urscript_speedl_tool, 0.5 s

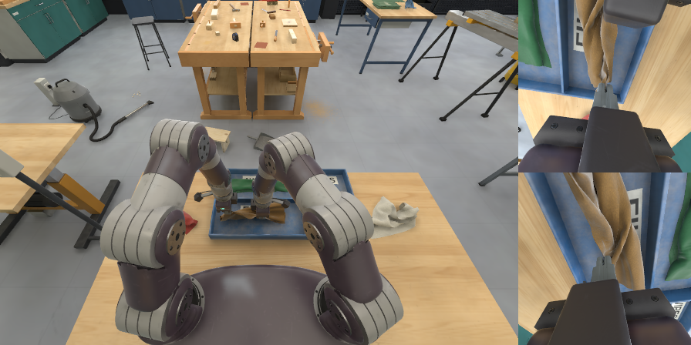R 14 798 388, 0 100 1, 0 -1 100, 1. L -127 748 385, 0 100 0, 0 0 -100, 2. Base. Head 0 52. Camera 1675, 0 79 61, 100 0 0

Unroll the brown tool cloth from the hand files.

speedl(in_tool([-0.004, -0.015, -0.071, 0.00, 0.00, 0.00]), a=5) # right
rq_move(255) # right
speedl(in_tool([0.000, 0.019, -0.002, 0.00, 0.00, 0.00]), a=5) # left
rq_move(255) # left
set_base([0.000, 0.000, 0.000])
set_head([0.00, 0.00])
